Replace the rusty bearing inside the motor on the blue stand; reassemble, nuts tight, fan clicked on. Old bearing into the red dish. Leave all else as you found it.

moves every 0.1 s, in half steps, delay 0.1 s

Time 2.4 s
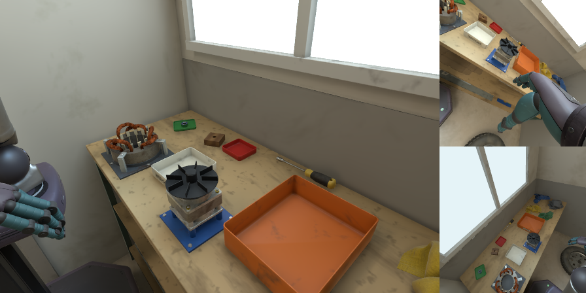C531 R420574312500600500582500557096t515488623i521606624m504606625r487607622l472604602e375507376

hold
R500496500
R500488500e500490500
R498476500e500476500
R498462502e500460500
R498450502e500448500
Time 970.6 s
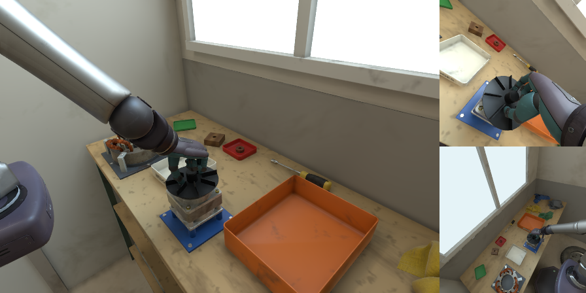C531 R477595375499600501574500567031t515518624i515584625m506544567r490542559l479540554e408475335

Rm500499505r500500504l500500502
Rr500500502
Rr500500502l501500502
Rr500500502
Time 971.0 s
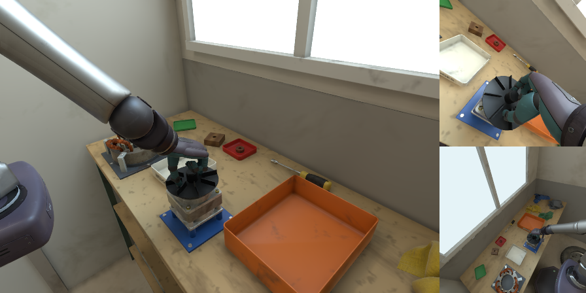C531 R477595375499600501574500567032t515514624i515579625m506543573r490541564l478539557e408475335

Rt499500500l500500502
R498490499r500499501l500500502
R500462500501500498500
R504426502
R503386503
R502362501
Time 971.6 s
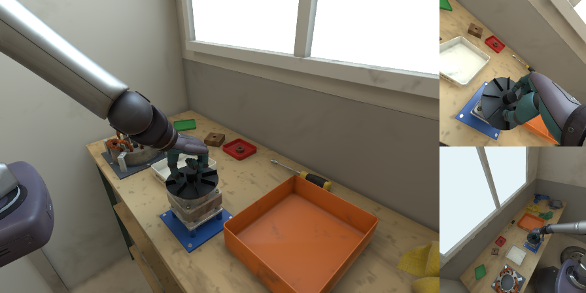C531 R477591376500600502574499567032t515514624i515579625m506543574r490540566l478539560e404474337

R498366499
R497390497
R497430497
hold
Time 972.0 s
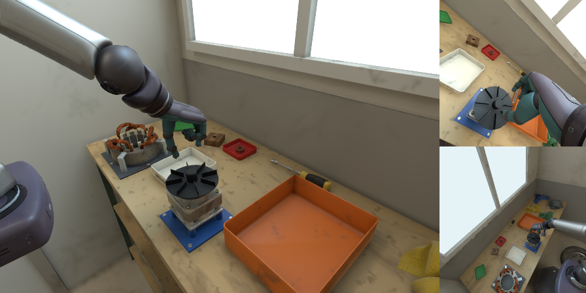C531 R478572376501600502574498567032t515514624i515579625m506543574r490540566l478539560e388470341

hold
hold
hold
hold
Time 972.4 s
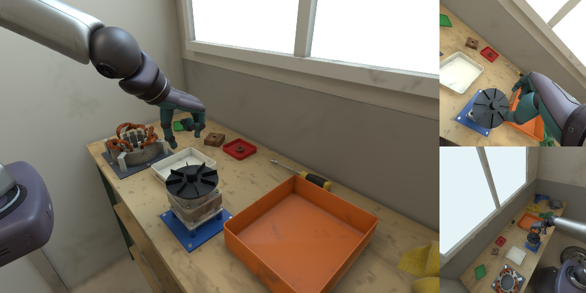C531 R478568376500600502574499567032t515514624i515579625m506543574r490540566l478539560e385470341

hold
hold
hold
hold
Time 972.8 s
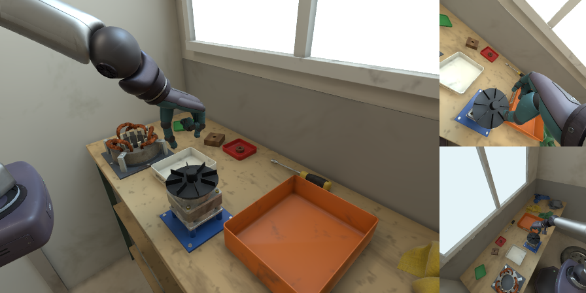C531 R478568376500600502574499567032t515514624i515579625m506543574r490540566l478539560e385470341

hold
hold
hold
hold
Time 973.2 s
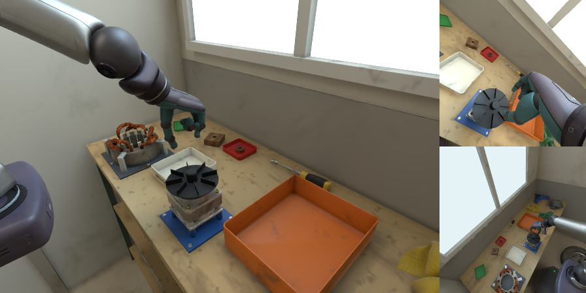C531 R478568376500600502574499567032t515514624i515579625m506543574r490540566l478539560e385470341

done
